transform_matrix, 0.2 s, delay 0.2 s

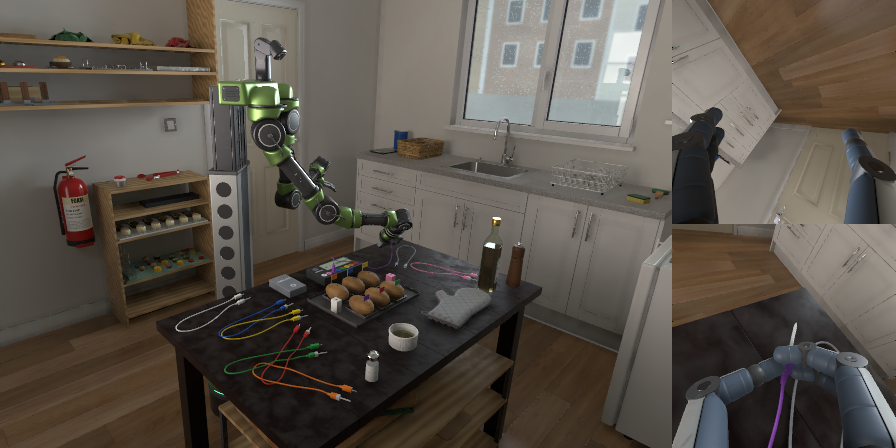R 596 92 794, 17 77 -62, 89 16 43, 0, tips 0 -7 127, 12 -1 127, -12 12 131. L 251 656 871, 29 58 -76, -89 -12 -44, 126, tips 0 75 145, 12 -74 147, -12 -74 147. Base. Camera 358 -1880 1549, -1 95 -32, 100 2 2
right matrix: -0.430 0.887 0.165 0.596 0.619 0.157 0.769 0.092 0.657 0.433 -0.617 0.794; gripper: 0.000; thumb: 0.000 -0.007 0.127; index: 0.012 -0.001 0.127; middle: -0.012 0.012 0.131
left matrix: 0.351 -0.889 0.292 0.251 -0.802 -0.124 0.585 0.656 -0.484 -0.440 -0.757 0.871; gripper: 0.126; thumb: 0.000 0.075 0.145; index: 0.012 -0.074 0.147; middle: -0.012 -0.074 0.147
base: 0.000 0.000 0.000

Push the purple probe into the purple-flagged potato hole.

right matrix: -0.340 0.858 0.385 0.582 0.691 -0.049 0.721 0.036 0.637 0.511 -0.577 0.837; thumb: 0.000 0.004 0.121; index: 0.012 -0.004 0.124; middle: -0.012 -0.005 0.120
left matrix: 0.351 -0.889 0.293 0.252 -0.801 -0.124 0.585 0.656 -0.484 -0.440 -0.756 0.871
